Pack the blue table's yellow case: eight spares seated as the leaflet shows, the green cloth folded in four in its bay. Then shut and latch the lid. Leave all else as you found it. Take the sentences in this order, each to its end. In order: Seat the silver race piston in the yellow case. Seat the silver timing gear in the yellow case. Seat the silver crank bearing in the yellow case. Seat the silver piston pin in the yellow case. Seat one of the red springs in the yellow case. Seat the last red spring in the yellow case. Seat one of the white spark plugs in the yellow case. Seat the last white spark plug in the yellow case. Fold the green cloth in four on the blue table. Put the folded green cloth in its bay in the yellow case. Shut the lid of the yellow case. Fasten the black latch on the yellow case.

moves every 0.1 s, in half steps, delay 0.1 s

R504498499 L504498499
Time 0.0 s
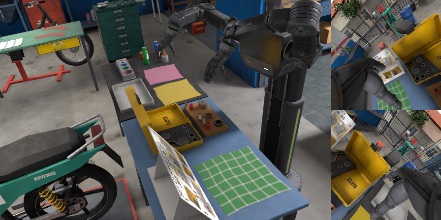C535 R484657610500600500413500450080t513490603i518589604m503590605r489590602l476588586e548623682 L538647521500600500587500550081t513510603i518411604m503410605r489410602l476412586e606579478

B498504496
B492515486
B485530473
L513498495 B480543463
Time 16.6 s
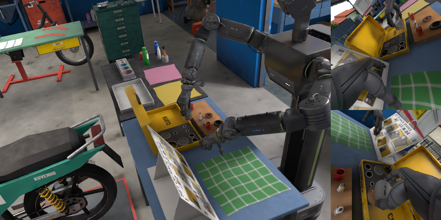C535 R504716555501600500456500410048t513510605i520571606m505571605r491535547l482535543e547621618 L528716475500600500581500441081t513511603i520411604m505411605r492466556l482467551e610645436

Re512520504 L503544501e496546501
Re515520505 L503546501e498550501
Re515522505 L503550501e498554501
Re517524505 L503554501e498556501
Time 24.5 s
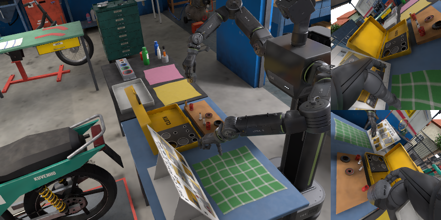C535 R516688610500600500445500416048t515510604i520571605m505571605r491536547l481536543e590618663 L526715475497600501581502441081t513509604i520412605m506412605r492466556l482467551e611648435

R519518548502516499500e538570546
R518526527502510499500e526588544
R515528507e513598538
R511528490e501598527
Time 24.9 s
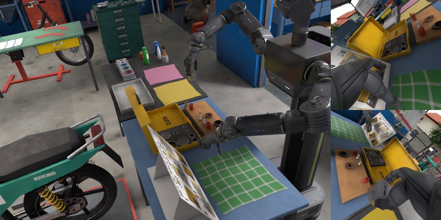C535 R519691618500600499439500421048t514510604i520571605m505571606r491536547l481536543e595627669 L526715475497600501581502441081t513509604i520412605m506412605r492466556l482467551e611648435

R507526476501496502500e489592517
R504524464500492500500e480586509
R504520456500488500500e472578504
R503516448502486499500e463566496
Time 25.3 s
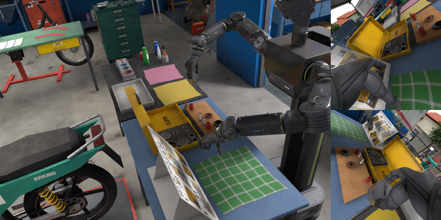C535 R520696615500600499440500420048t514510604i520571605m505571606r491536547l481536543e595641673 L526715475497600501581502441081t513509604i520412605m506412605r492466556l482467551e611648435

R501512444503484501500e459552491
R499508439501480502500e455540486
R499504437500480500500t500528494i499486499m500485497e453530483
R499500437500478500500e450522479
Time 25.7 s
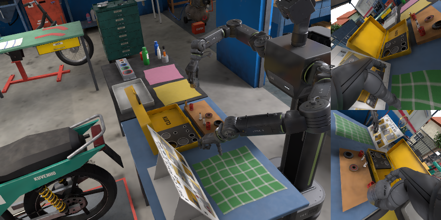C535 R520699607500600500447500415048t514510604i520571605m505571606r491536547l481536543e590651672 L526715475497600500581502441081t513509604i520412605m506412605r492466556l482467551e611648435

R498496441500478500500
R496492446500478500500
R496488453498478501500
R494484460498480501500
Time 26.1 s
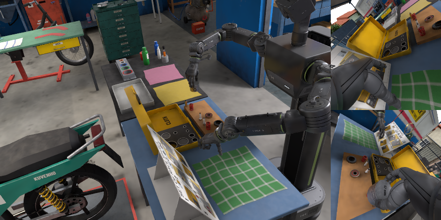C535 R519699597500600500458500409048t513510604i520571605m505571606r491536547l481536543e582654669 L526715475497600500581502441081t513509604i520412605m506412605r492466556l482467551e611647435

R493482469499482503500
R494480477501486502500
R493480486500488500500e474494488
R493480492500490500500
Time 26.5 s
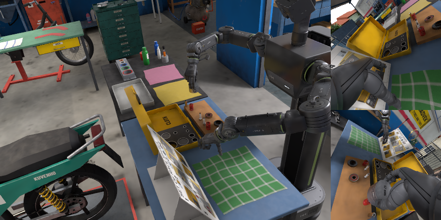C535 R517696591500600500467500405048t513510604i520571605m505571606r491536547l481536543e577657666 L526715475497600500581502441081t513509604i520412605m506412605r492466556l482467551e611647435

R492482496
R496484499500496500500
R496488501
hold
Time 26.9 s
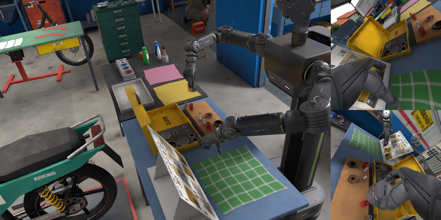C535 R516694591500600500472500404048t513510604i520571605m505571606r491536547l481536543e574656664 L526715475497600501581502441081t513509604i520412605m506412605r492466556l482467551e611647435

hold
hold
R501498497
R497502486
R489506470500502500500
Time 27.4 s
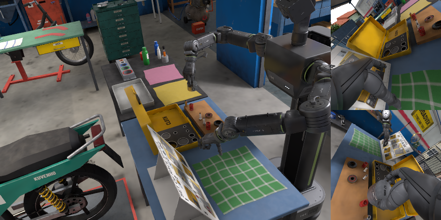C535 R515693591500600500472500404048t513510604i520571605m505571606r491536547l481536543e574656664 L526715475497600501581502441081t513509604i520412605m506412605r492466556l482467551e611647435

R476514445500506500500
R464522422501510502500
R454528400501512502500
R450530388501512502500
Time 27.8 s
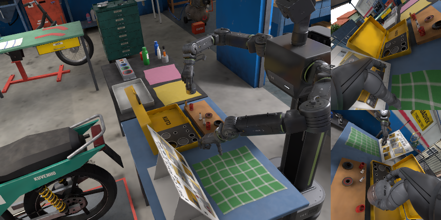C535 R512695584501600500470500405048t513510604i520571605m505571606r491536547l481536543e568658660 L526715475497600500581502441081t513509604i520412605m506412605r492466556l482467551e611647435

R447532381501514502500
R447532381501514502500
R452528390499514503500
R459526402499512503500
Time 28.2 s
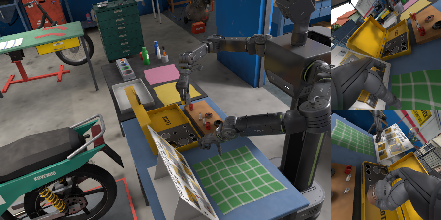C535 R503701566501600501463501407048t513510604i520571605m505571606r491536547l481536543e556662646 L526715475497600500581502441081t513509604i520412605m506412605r492466556l482467551e611647435

R461522408499510503500e461566401
R455524403499510503500e468596380
R452530394500514500500e474602361
R448536389500516500500e478574355
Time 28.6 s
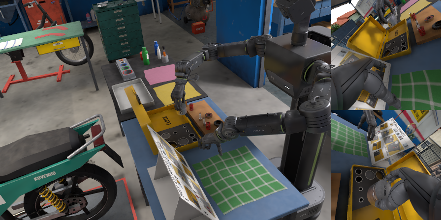C535 R496705550500600500458500409048t513510604i520571605m505571606r491536547l481536543e548670630 L526715475497600500581502441081t513509604i520412605m506412605r492466556l482467551e611647435

R447536385500516500500e482544354
R449536386501516502500e487520356
R453538391501516502500e492502363
R461542408 L503498501
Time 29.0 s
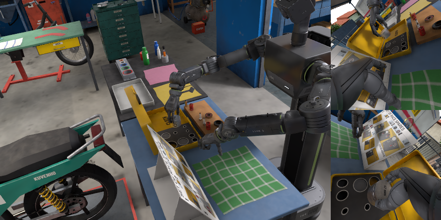C535 R487711532501600500450501413049t513510604i520571605m505571606r491536547l481536543e545680607 L526715475497600501581502441081t513509604i520412605m506412605r492466556l482467551e611647435

R468548428499510504500
R476556451
R484560467
R491558482
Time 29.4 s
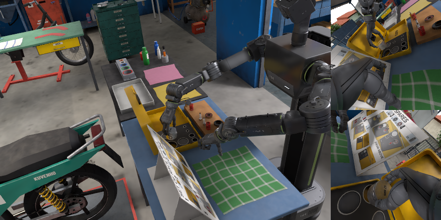C535 R481719518501600501445501416049t513510604i520571605m505571606r491536547l481536543e545679591 L526715475497600501581502441081t513509604i520412605m506412605r492466556l482467551e611647435

R497548491
R499530498
R503514501500500500500
R503504503t502528493m500485496
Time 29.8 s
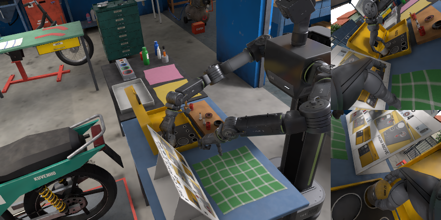C535 R480727515500600500445500417049t513510604i520571605m505571606r491536547l481536543e547681585 L526715475497600501581502441081t513509604i520412605m506412605r492466556l482467551e611647435

hold
hold
hold
hold
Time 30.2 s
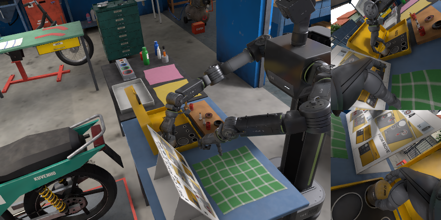C535 R480728515500600501445501417048t513510604i520571605m505571605r491536547l481536543e547681585 L526715475497600501581502441081t513509604i520412605m506412605r492466556l482467551e611647435

hold
hold
R503496503
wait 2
R503498503
R503500503501500502500
R503502503501500504500
R503502503
R503502503499500504500
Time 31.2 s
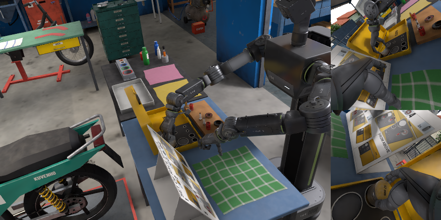C535 R480728516499600501445500417048t513510604i520571605m505571605r491536547l481536543e547681585 L526715475497600501581502441081t513509604i520412605m506412605r492466556l482467551e611647435

hold
R503500503
R503504503
R503512503
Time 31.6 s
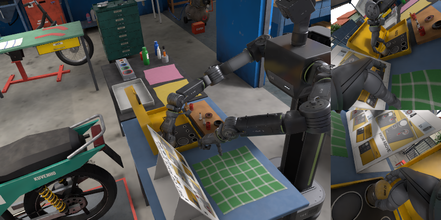C535 R480729516498600501445499417048t513510604i520571605m505571605r491536547l481536543e547682586 L526715475497600501581502441081t513509604i520412605m506412605r492466556l482467551e611647435

R503518503t503528494i498486499
R503522501
R503522501
R503520501
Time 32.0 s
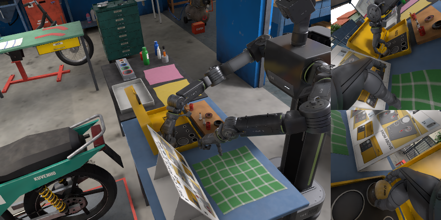C535 R480732516498600501445499417049t514509604i520571606m505571605r491536547l481536543e548683585 L526715475497600501581502441081t513509604i520412605m506412605r492466556l482467551e611647435

hold
R505506502
hold
hold
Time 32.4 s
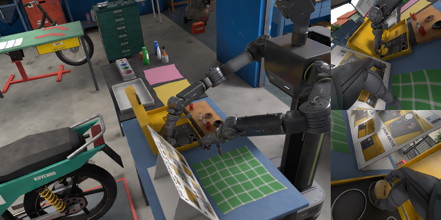C535 R480735516498600501445499417049t514509604i519571606m505571605r491536547l481536543e548683584 L526715475497600501581502441081t513509604i520412605m506412605r492466556l482467551e611647435

hold
Rt500522496i499490499m500489498
Rt500508500i500496500m500496500
Rt500499500i500501500m500501500
Rt500499500i500501500m500501500
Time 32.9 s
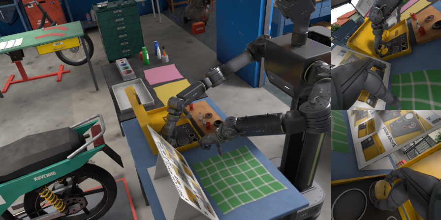C535 R480735516498600501445499417050t514508604i520571606m505571606r491536547l481536543e548684585 L526715475497600501581502441081t513509604i520412605m506412605r492466556l482467551e611647435

Rt500499500i500502500m500502500
Rt500498500i500503500m500502500
Rt500494500i500506500m500506500r500499501l500499501
Rt499492500i500507500m500506500r500499504l500500502
Rt499495500i500504500m500504500r500499503l500499503
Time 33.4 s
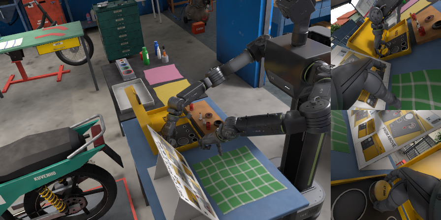C535 R480735516498600501445499417057t514505604i520575606m505575606r491536547l481535543e548684585 L526715475497600501581502441081t513509604i520412605m506412605r492466556l482467551e611647435

Ri500500499m500500499r500498503l501498505
R503496501t499501500i500498500r500499504l501499503
R503482503r500499504l500500502
R503462503r500500504l500499502
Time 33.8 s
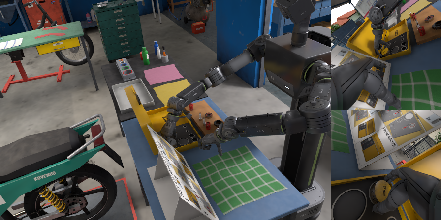C535 R480735516498600501445499417065t513500604i520578605m505577605r491534552l482533548e548684585 L526715475497600501581502441081t513509604i520412605m506412605r492466556l482467551e611647435

R512434509t500508500i500496500m500496500r500500502
R522416515496498501500t500501500i500499500m500500501l501499502
R534420524486496507500t500509500i500497500m500495500l501500500e499518575
R543438531473492514500t500497500i500501500m500501500l501500500e514544593
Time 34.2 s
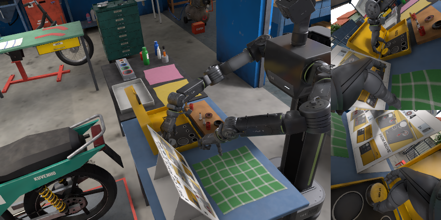C535 R481726516497600500445499417058t513505605i520575606m505575605r491534555l482533550e547682589 L526715475497600501581503441081t513509604i520412605m506412605r492466556l482467551e611647435

R552454539462490518500m500501500e530566604
R560458544458488519500e546576605
R566460549456486520500t500498500e561582593
R571460549457486522500e571584581
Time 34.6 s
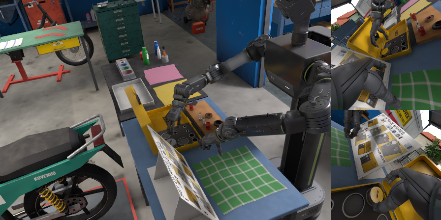C535 R488717521489598483450480416061t513503605i520576606m505576605r491534555l482533550e550691605 L526715475497600501581502441081t513509604i520412605m506412605r492466556l482467551e611647435

R569460552457488522500e574572578
R569462552457488522500
R569462550456488520500
R569464550458488519500
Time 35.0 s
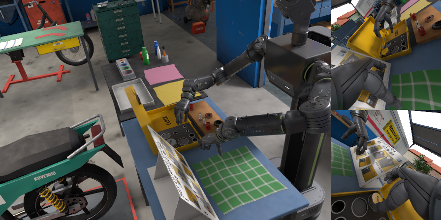C535 R499711528480589460460455420061t513502605i520576606m505576605r491534555l482533550e562703619 L526715475497600501581503441081t513509604i520412605m506412605r492466556l482467551e611647435

R567466546458488519500
R562468542462488518500
R550474533467490516500
R537480525476494511500
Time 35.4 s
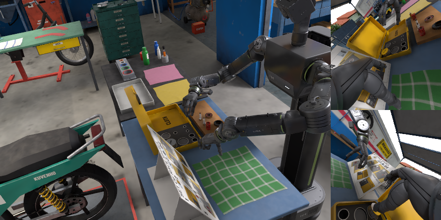C535 R510704535474573437472432432061t513502605i520576606m505576605r491534555l482533550e574707633 L526715475497600501581502441081t513509604i520412605m506412605r492466556l482467551e611647435

R521488516
R512494509492498503500
hold
hold
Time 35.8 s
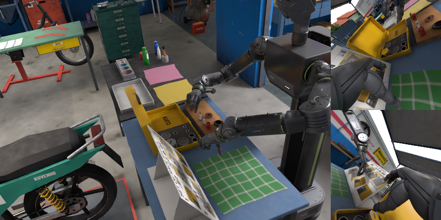C535 R513702538473567431476426437061t513502605i520576606m505576605r491534555l482533550e578708636 L526715475497600501581502441081t513509604i520412605m506412605r492466556l482467551e611647435

hold
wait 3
R501500497
hold
hold
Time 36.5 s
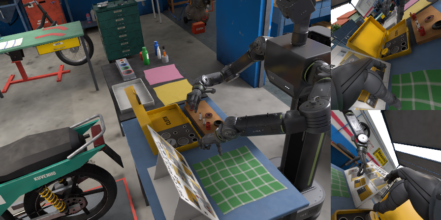C535 R513702538473567431476426438061t513502605i520576606m505576605r491534555l482533550e578708636 L526715475497600501581502441081t513509604i520412605m506412605r492466556l482467551e611647435

hold
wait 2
R505488496496498501500e492494501
R512474485491494505500e485488501
R520452472486490509500e477482500
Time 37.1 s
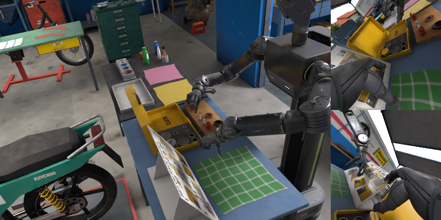C535 R513702537473567430476425438061t513502605i520576606m505576605r491534555l482533550e577708635 L526715475497600501581502441081t513509604i520412605m506412605r492466556l482467551e611647435

R528432460479486512500e469478496
R536414453473484514500e463472496
R541400449469482515500e454464495
R544392450467484514500e450456497
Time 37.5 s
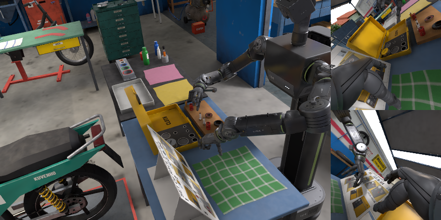C535 R517692531475558422485418444061t513502605i520576606m505576605r491534555l482533550e573705636 L526715475497600501581502441081t513509604i520412605m506412605r492466556l482467551e611647435

R541392454467488509500e447448495
R537400459472494504500e448442497
R528416465480500497500e449436499
R519440470490508489500e452430502
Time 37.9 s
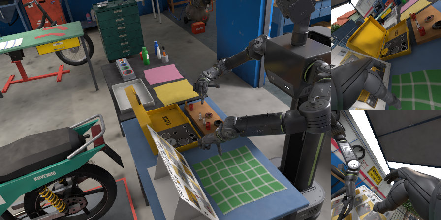C535 R523675523477541412494409459061t513502605i520576606m505576605r491534555l482533550e565696636 L526715475497600501581502441081t513509604i520412605m506412605r492466556l482467551e611647435

R507468476503516484500e455424505
R499500485520522478500e460420508
R492536496536524477500e466418512
R495566510552524473500e474418516
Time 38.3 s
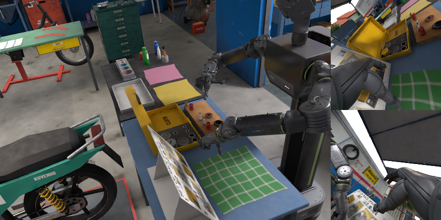C535 R525667519474541413485409462061t513502605i520576606m505576605r491534555l482533550e557684637 L526715475497600501581502441081t513509604i520412605m506412605r492466556l482467551e611647435

R501590527565522473500e480414522
R510606547575518471500e486414522
R523614564581512471500e492422520
R536612578583506471500
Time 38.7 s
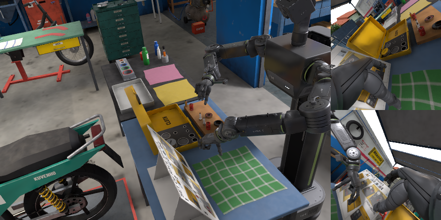C535 R524681522472570434466428439061t513502605i520576606m505576605r491534555l482533550e554671640 L526715475497600501581502441081t513509604i520412605m506412605r492466556l482467551e611647435

R546604588581498471500
R555590589575492471500
R558572586564490471500
R555554576553488475500e505460515
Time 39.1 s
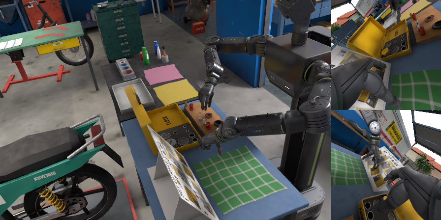C535 R530699536484594471457467416061t513502605i520576606m505576605r491534555l482533550e554661644 L526715475497600501581502441081t513509604i520412605m506412605r492466556l482467551e611647435

R547538562541490477500
R537524544530490483500
R524512525
R513506512
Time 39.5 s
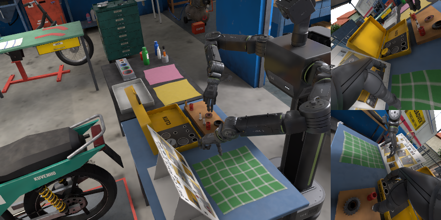C535 R539707548498600496460496409061t513502605i520576606m505576605r491534555l482533550e555656646 L526715475497600501581502441081t513509604i520412605m506412605r492466556l482467551e611648435

hold
R503500501502500499500
hold
R502498499
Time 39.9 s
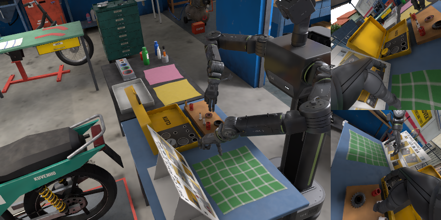C535 R540708550500600500461500408061t513502605i520576606m505576605r491534555l482533550e555656646 L526715475497600501581502441081t513509604i520412605m506412605r492466556l482467551e611648435

hold
R506508500500502500500
R513522502
R522546503500506500500
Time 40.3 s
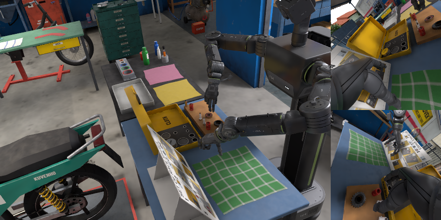C535 R541710550500600500460500408061t513502605i520576606m505576605r491534555l482533550e555656646 L526715475497600501581502441081t513509604i520412605m506412605r492466556l482467551e611648435

R531566504500508500500
R532582506499508498500
R529586505500506500500e500538494
R520576503500504500500e501534496
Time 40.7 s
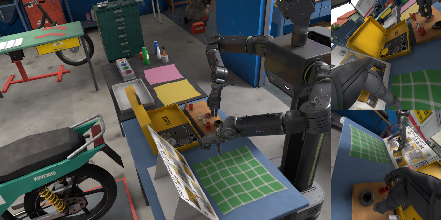C535 R544719551500600500457500410061t513502605i520576606m505576605r491534555l482533550e555660646 L526715475497600501581502441081t513509604i520412605m506412605r492466556l482467551e611648435

R513560502
R507538502
hold
hold
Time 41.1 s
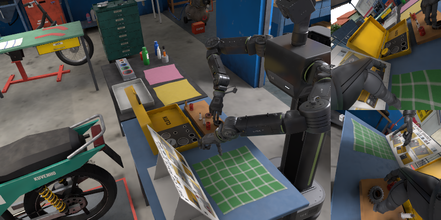C535 R546729551500600501456501410061t513502605i520576606m505576605r491534555l482533550e556665645 L526715475497600501581502441081t513509604i520412605m506412605r492466556l482467551e611647435

R502500499
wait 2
R500514500498500501500
R500528500
R500540500
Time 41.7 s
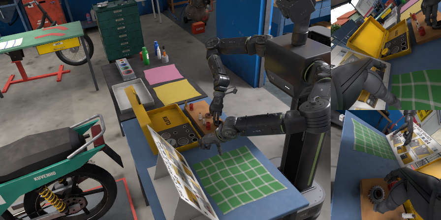C535 R546730551500600500456500410061t513502605i520576606m505576605r491534555l482533550e556666645 L526715475497600501581502441081t513509604i520412605m506412605r492466556l482467551e611647435

R502542499
R502530499
hold
hold
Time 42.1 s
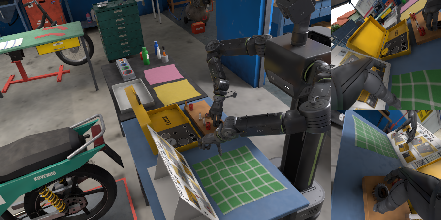C535 R546736551500600500456500410061t513502605i520576606m505576605r491534555l482533550e556670644 L526715475497600501581502441081t513509604i520412605m506412605r492466556l482467551e611647435

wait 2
Rt500504500i500496500m500495500
hold
Rt500504500m500495500
Rt500504500i500496500m500495500
